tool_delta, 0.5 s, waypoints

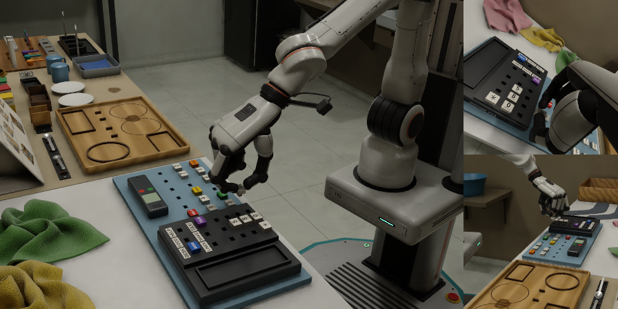R 29 566 907, -1 100 0, -90 -1 -44, 3, tips 25 49 155, 26 83 157, 9 64 89, -14 60 80, -31 59 72. Camera 655, 1 47 88, 100 -2 0

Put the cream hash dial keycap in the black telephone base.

R529492517501501499497t501506497i501494497m500500500r500502499l500500500
